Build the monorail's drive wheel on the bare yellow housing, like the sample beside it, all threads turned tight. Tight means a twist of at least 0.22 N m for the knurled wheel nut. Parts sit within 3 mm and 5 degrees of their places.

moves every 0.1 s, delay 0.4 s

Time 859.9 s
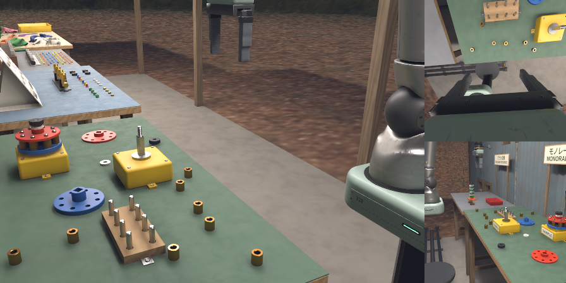C521 R509532462500600500456500590110e599468464

hold
B500497496
B500489484
B500479468
B501469454
B502461442
B503455435
B506453431
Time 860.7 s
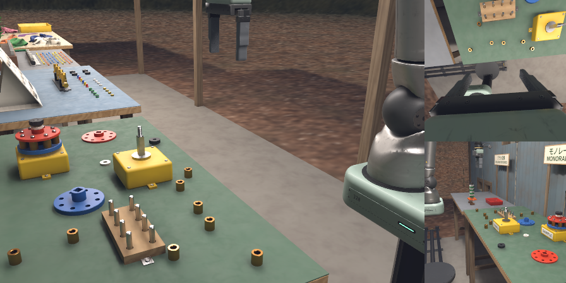C521 R508532468500600500458500591110e598468466

B509454431
B511458435
B511464443
B509473454
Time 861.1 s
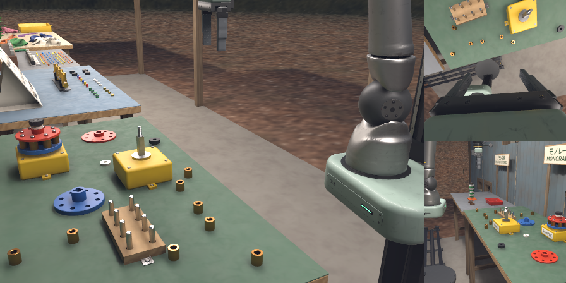C521 R501532504500600500476500597110e591468484

B505488468
B500499484
hold
hold
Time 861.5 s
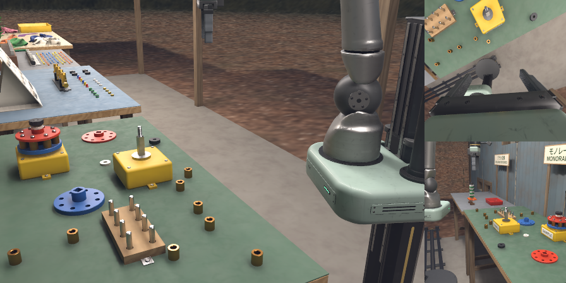C521 R498532544500600499496501600110e581468509

hold
hold
hold
hold
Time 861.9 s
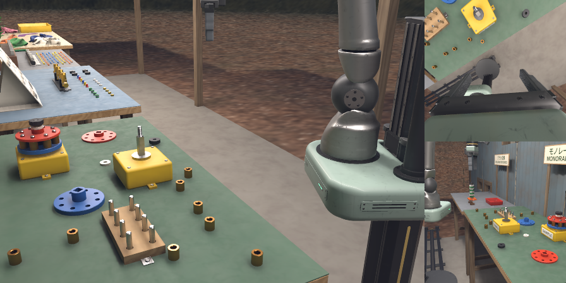C521 R499532547500600500499500600110e581468510

hold
R486501490500501500460
R472503480500502500460
R462509474500503500465
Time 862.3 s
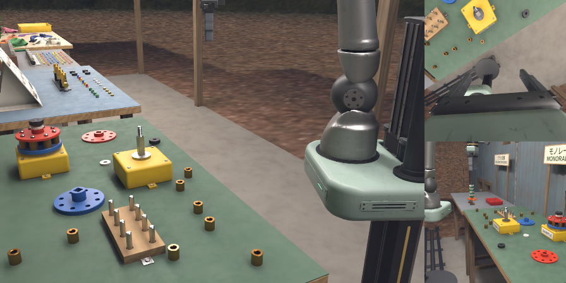C521 R499532547500600500498500600110e581468510

R460515472500503500500
R458519470500504500500
R457522470500504501500
R459523472500503501500
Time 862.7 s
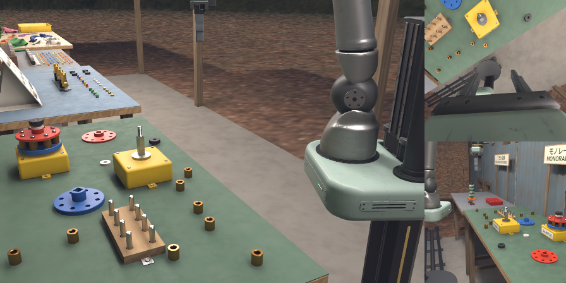C521 R491533541500600500501500600070e577468510

R460524472500503500500
R461525472500503500500
R461527473500503501500
R462528474500503501500
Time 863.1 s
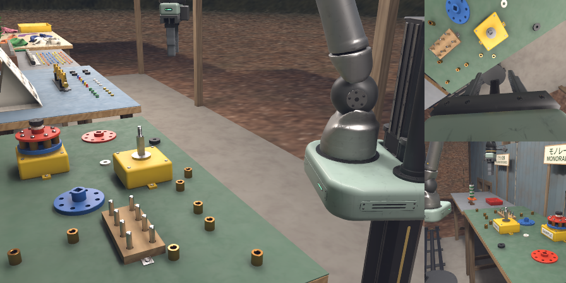C521 R473542528500600500506500600057e563472511

R462529473500504501500
R462530473500504501500
R463532474500503500500
R465534476499503500500
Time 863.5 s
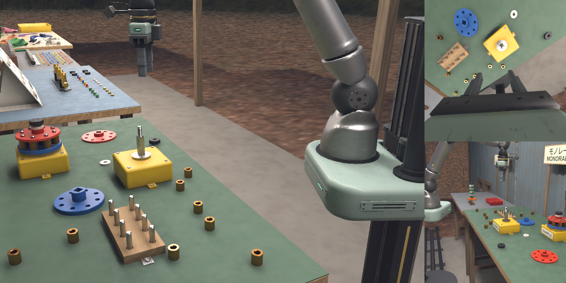C521 R453555515501600500511500599057e542482509

R466535477499503501500
R467536477500503501500
R468539478500503501500
R471542480500504501500
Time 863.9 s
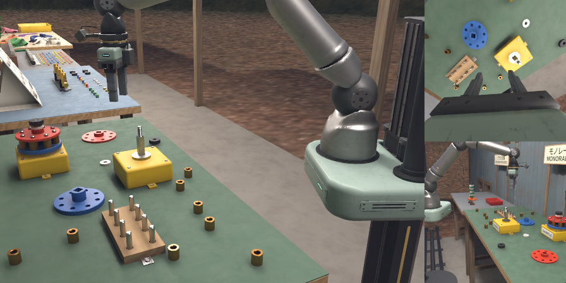C521 R437569503501600500517500599057e526494505

R473544482500504500500
R476547483500503500500
R480549486500503501500
R487549491500503501500
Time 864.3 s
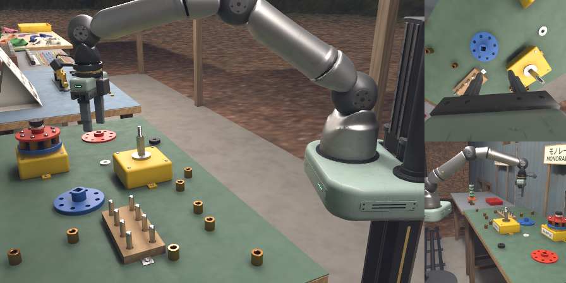C521 R423586494500600500522500598057e512512500

R492548494500503501500
R496535497
R499518499
R500507500
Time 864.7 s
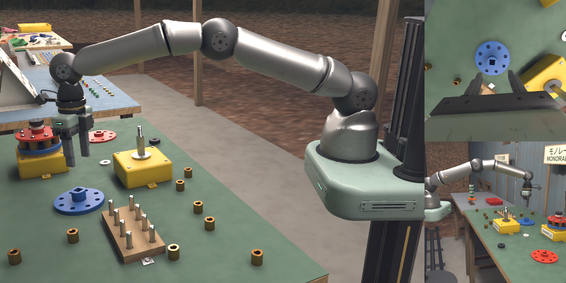C521 R415607488500600500527500596057e503531496

hold
R500500500
hold
hold
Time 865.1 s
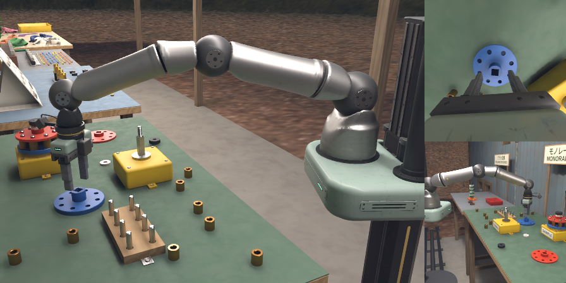C521 R414617487500600500528500596057e501537496

hold
R501515500
R501529500
R500524499500500499500
R500509499
hold
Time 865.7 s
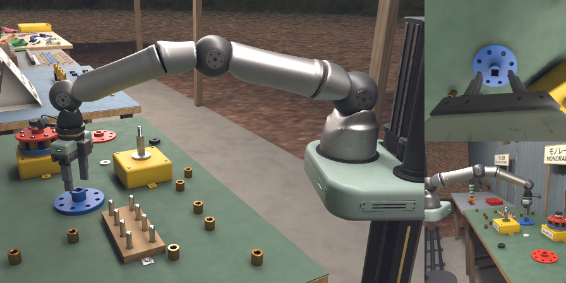C521 R414620487499600500528500596057e501538496

hold
hold
R500500500500500500460
R500500500500500500460
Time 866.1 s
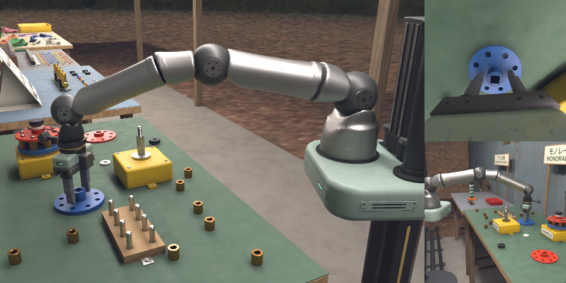C521 R414626487500600500528500596057e500542496

R500500500500500500460
R500500501500500500490
R500490501500502500490
R502474503500505500490
R506458507500509501500
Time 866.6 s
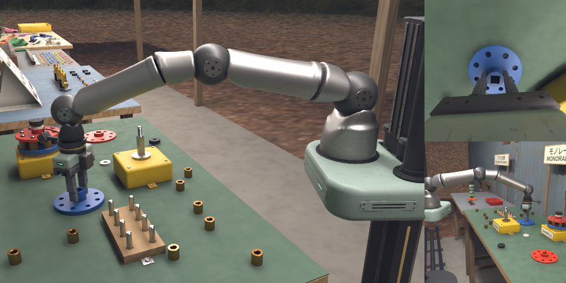C521 R414626487500600500528500596035e500542496

R511450513500512500500
R516450520500513500500
R520455525500513500500
R524459529500513500500
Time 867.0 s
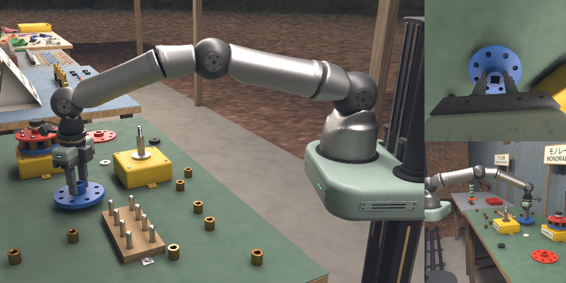C521 R415617488500600500535500594035e502534496

R526463531500513500500
R528466533500513500500
R529469534500513499500
R530472536500513499500
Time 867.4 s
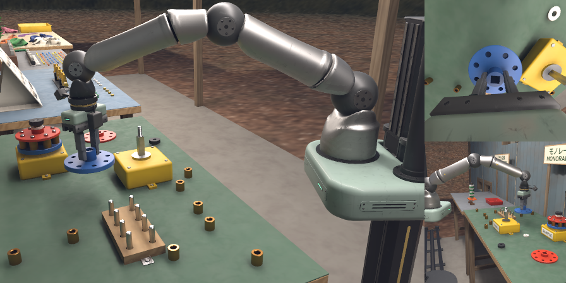C521 R424597498500600500553500585035e511514500

R531476538500513500500
R531485537500512500500
R530497535500512500500
R522507525500509500500
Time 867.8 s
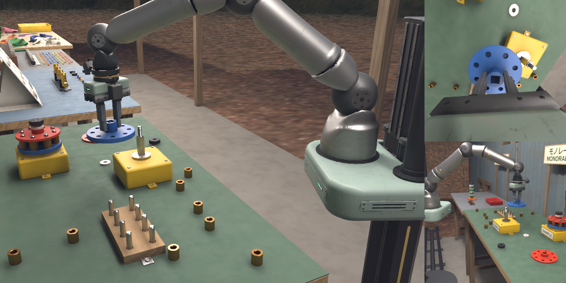C521 R435586511500600500567500574035e519501504

R510510512
R501509501500501499500
R499504499
hold
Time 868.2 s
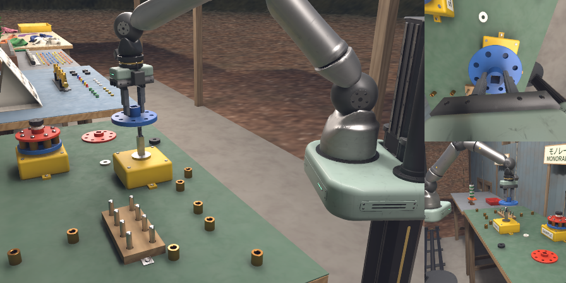C521 R448582527500600500580500560035e530491509

hold
hold
hold
hold
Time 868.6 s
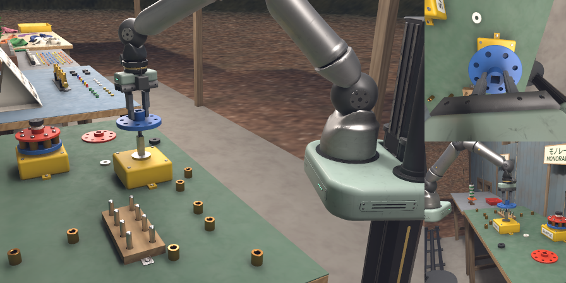C521 R449585528500600500581500559035e530491510

R500498499
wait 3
R500504500
R500510499
R501515499
R501516500
R500514500
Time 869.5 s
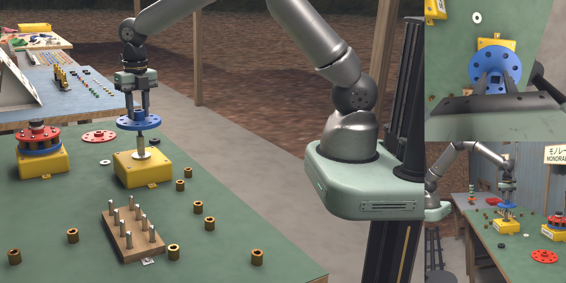C521 R449586528500600500581500559035e530491510

R500510500
R500507500
R500506500
hold
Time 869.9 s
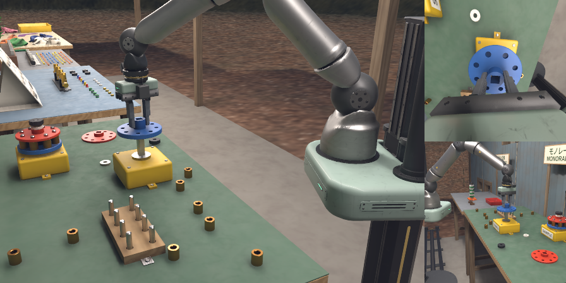C521 R449592528500600500581500559035e528492510

R500500500
hold
hold
R500511500
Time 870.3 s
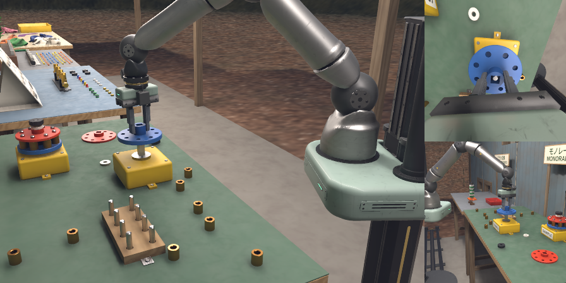C521 R449596528501600500581500559035e526494510

R500523500
R500528500
R500524500
R500516500
R500508500501500500515
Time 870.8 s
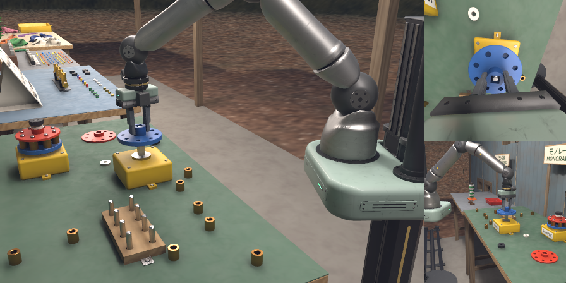C521 R449600528500600500581500559035e524496511

R500503500
hold
hold
R500497500
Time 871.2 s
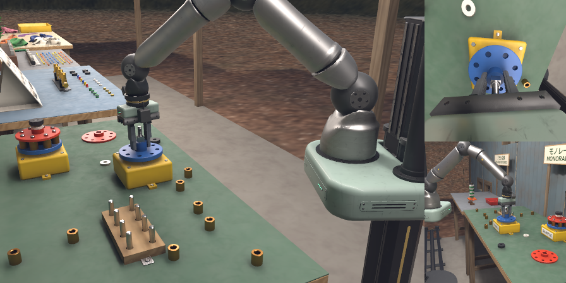C521 R449609528500600500581500559037e522499511

R500483500
R500468499
R501459497500497500500
R501459492500494500478
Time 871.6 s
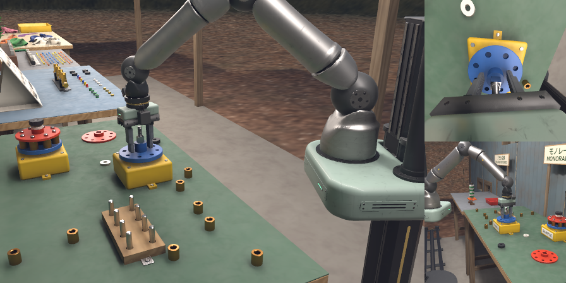C521 R449609528500600500581499559050e521499511

R501468476500488500500
R501480459500483500500
R502493451500481499500
R503501449500481500500
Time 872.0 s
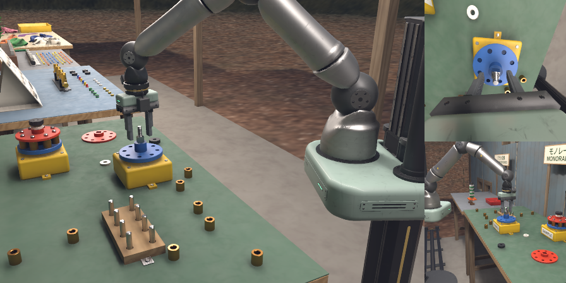C521 R449595527500600500579500561045e528493510

R503507449500481500500
R502510450500481500500
R502515451499481500500
R502519452499481500500
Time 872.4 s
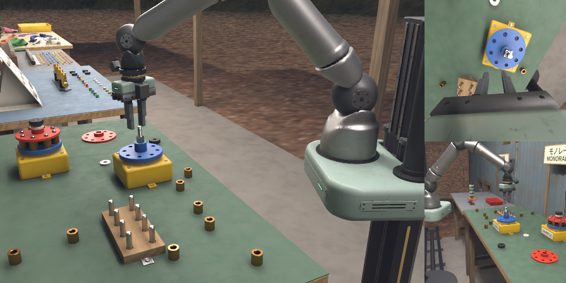C521 R450588509500600500561499579028e531490503

R502524454500481500500
R502528458500481500500
R502534467500481500500
R501537477500483500500
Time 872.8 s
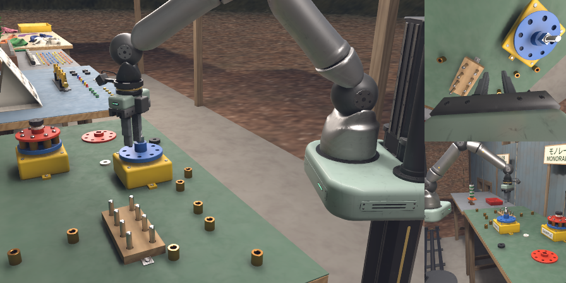C521 R451592490500600500539500592028e530491498

R500530489500490500500
R500518496
R500507500
hold
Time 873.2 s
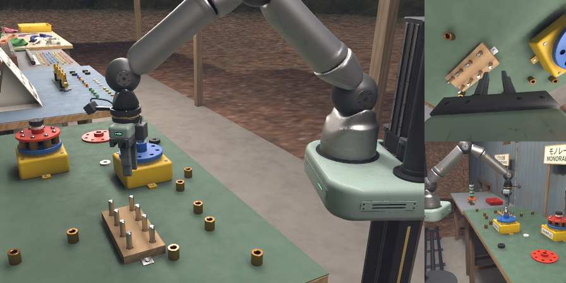C521 R452605472500600500511500599028e525497491

hold
hold
R500516500
R500529501
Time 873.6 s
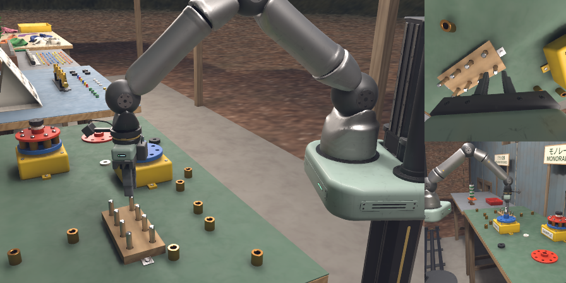C521 R452614469500600500502500600028e521501490

R500523501
R501508500
R501502500
hold
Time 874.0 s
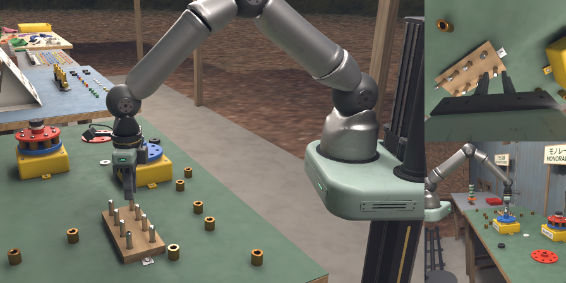C521 R451620469500600500502500600028e519504489

hold
R500500500500500500472
hold
hold
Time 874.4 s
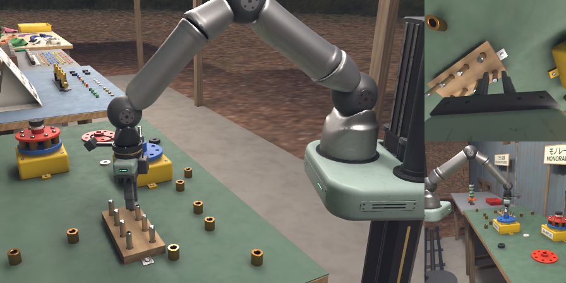C521 R452623469500600500502500600028e518505489

hold
R500497500
R500484501
R499469505
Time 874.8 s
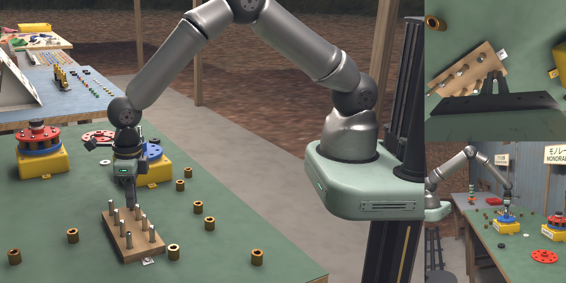C521 R452623469500600500502500600010e518505489

R497462516
R495462528
R493466537
R493470541
R492475544
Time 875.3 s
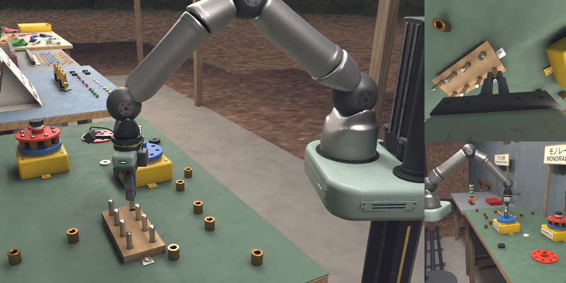C521 R451614471500600500502500600010e522500492

R492478546
R492481547
R491484548
R491487549
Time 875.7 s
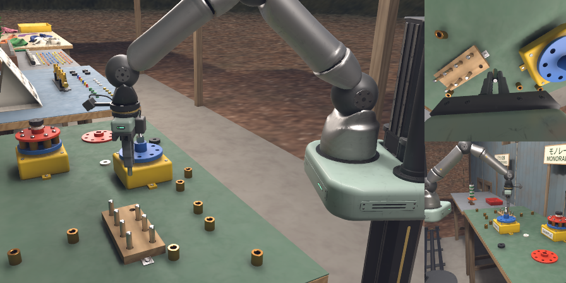C521 R449601485500600500502500600010e525495498

R491490549
R491495550e496507525
R491502549
R493515541
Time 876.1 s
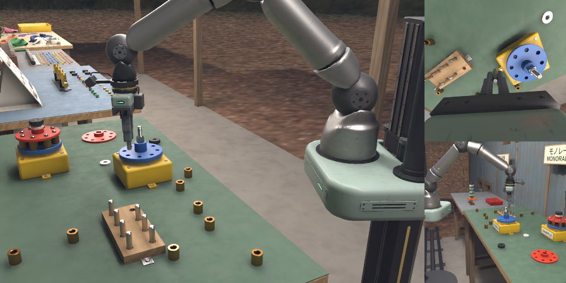C521 R445591508500600500502500600010e526494510

R495525530
R496524516
R499516505
R500508500
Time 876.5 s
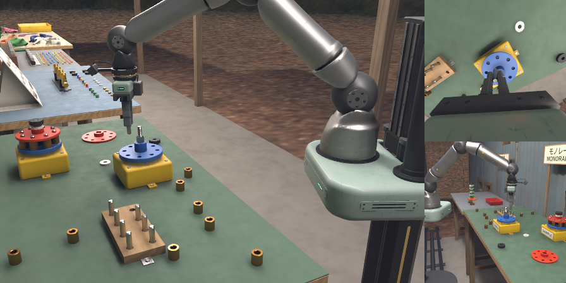C521 R441590528500600500502500600010e525497518

hold
hold
hold
R500505499
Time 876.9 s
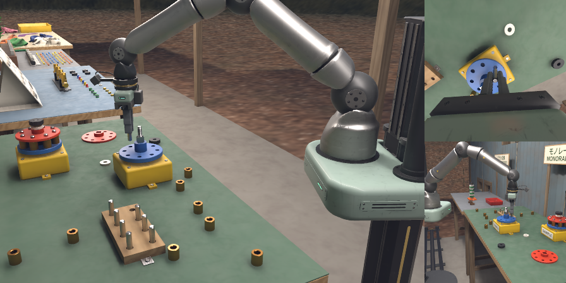C521 R440600536500600500502500600010e521502522

R500510500
R500511500
R500509500
R500508500
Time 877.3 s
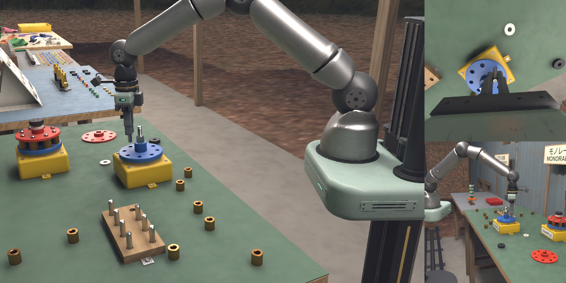C521 R440601536500600500502500600010e520503522

R500508500
R500505500
hold
hold
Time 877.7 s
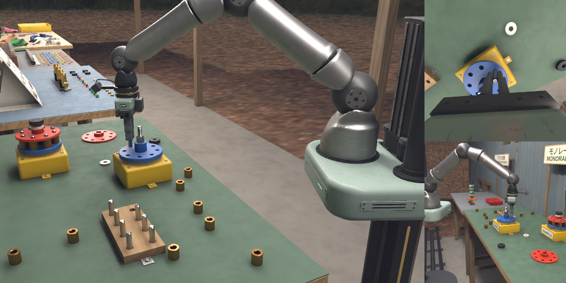C521 R440605536500600500502500600010e519504523

R500501500500500500511
hold
hold
hold
R500492500500500500507
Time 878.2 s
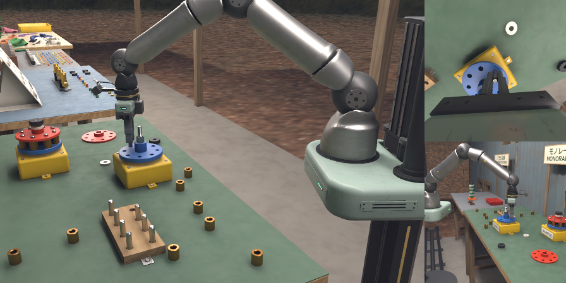C521 R440606536500600500502500600018e519505523

R500478499
R500472488
R500477470
R500486455
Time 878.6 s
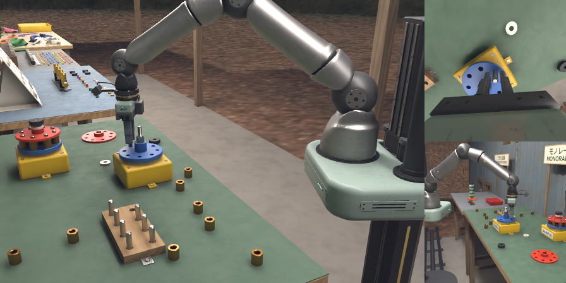C521 R440606536500600500502500600028e519505523

R501493450
R501499450
R500503450
R500505450
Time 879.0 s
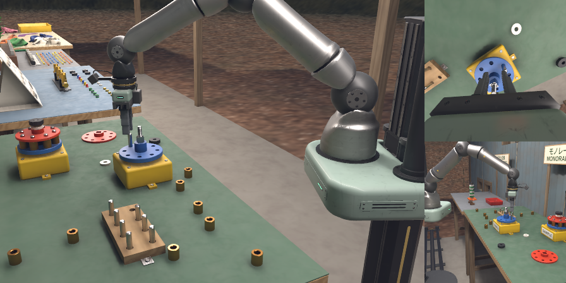C521 R440595524500600500502500600028e522499517

R500507450
R500509450
R500510450
R500512451
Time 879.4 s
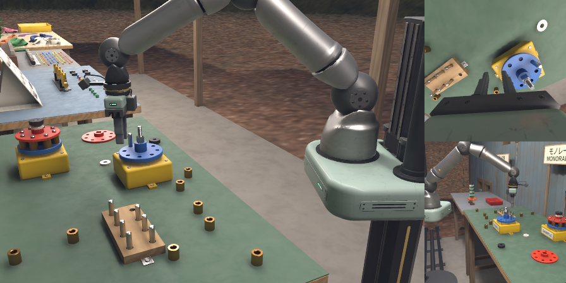C521 R440596502500600500502500600028e522498507

R501515452
R501521456
R500526463
R500526475
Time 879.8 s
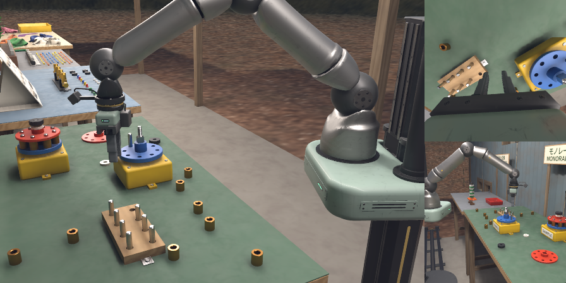C521 R440599483500600500502500600028e520500499

R500520489
R500512498
hold
hold
